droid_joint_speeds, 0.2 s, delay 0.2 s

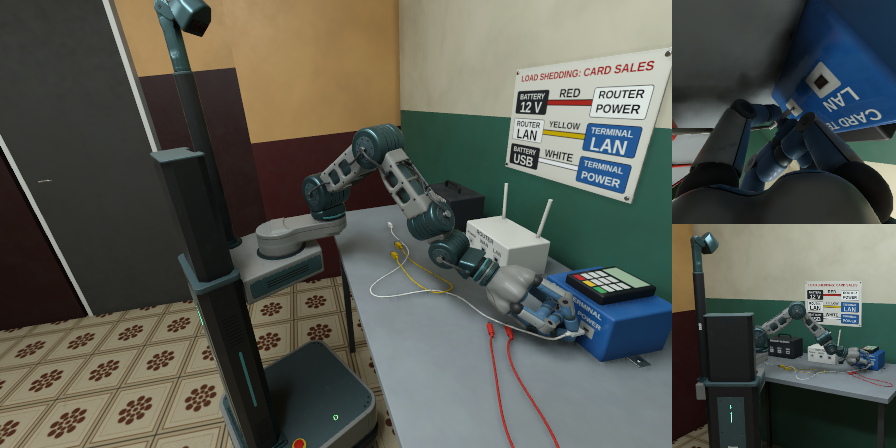R joints 21 63 50 97 -11 -32 -9, 326 -696 54, 24 -88 -41, 10 -40 91, 0, tips 0 -18 158, -23 0 97, 0 1 149, 15 0 128. Torso joints 547. Base. Camera -264 -824 497, 51 77 -39, 81 -58 -10

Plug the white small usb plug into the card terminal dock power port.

[0.00, -0.03, 0.01, -0.03, 0.03, 0.01, 0.03, 1.00, 0.000, 0.000, 0.000, 0.000, 0.000, 0.000, 0.000, 0.000, 0.000, 0.000, 0.000, 0.000, 0.000, 0.000, 0.000, 0.00]
